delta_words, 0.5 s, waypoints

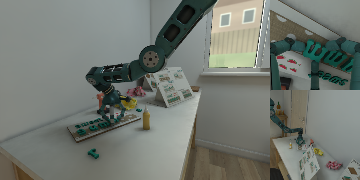R -119 269 603, 0 100 0, -79 0 -61, 47, tips 0 -31 138, 28 16 139, -28 16 139. Base. Camera 287, -1 19 98, 100 3 0

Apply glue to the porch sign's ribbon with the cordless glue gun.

R left 4 up 31 away 6 tipaway 1 cw 1 tipleft 3 open 28t500484515i513508513m487508513 B500500500
